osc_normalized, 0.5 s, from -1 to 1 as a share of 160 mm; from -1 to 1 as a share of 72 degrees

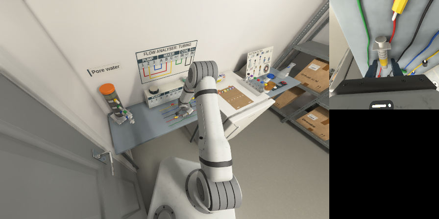R 623 88 18, 38 -31 -87, 63 78 0, 38. Camera -3 167 802, 60 14 -79, 23 -97 0

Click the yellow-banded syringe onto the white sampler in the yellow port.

[-0.002, 0.000, -0.002, -0.001, 0.004, -0.005, 0.99]
